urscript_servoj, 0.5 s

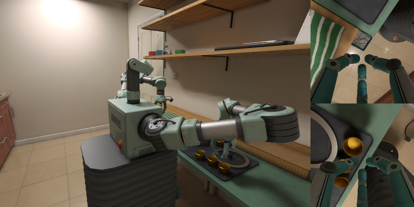R joints 119 56 -111 129 -107 99 43, 373 -257 117, 0 0 -100, -100 8 0, 19, tips 0 -18 147, 15 9 146, -15 9 146. L joints 140 58 -126 126 -96 100 -92, 364 294 180, 0 0 -100, -49 -87 0, 12, tips 0 14 147, 12 -7 147, -12 -7 147. Torso joints 261. Base. Camera -269 -699 546, 49 84 -24, 86 -51 1
servoj([2.0697, 0.9825, -1.9451, 2.2555, -1.8625, 1.7334, 0.7513]) # right
rq_move(221) # right
set_thumb([0.000, -0.018, 0.147]) # right
set_index([0.015, 0.009, 0.146]) # right
set_middle([-0.015, 0.009, 0.146]) # right
servoj([2.4460, 1.0193, -2.2002, 2.1960, -1.6811, 1.7506, -1.6110]) # left
rq_move(233) # left
set_thumb([0.000, 0.014, 0.147]) # left
set_index([0.012, -0.007, 0.147]) # left
set_middle([-0.012, -0.007, 0.147]) # left
set_torso([0.261])
set_base([0.000, 0.000, 0.0000])

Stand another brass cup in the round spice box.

servoj([1.9658, 0.9850, -1.9720, 2.2775, -1.9477, 1.6548, 0.8170]) # right
rq_move(222) # right
set_thumb([0.000, -0.018, 0.146]) # right
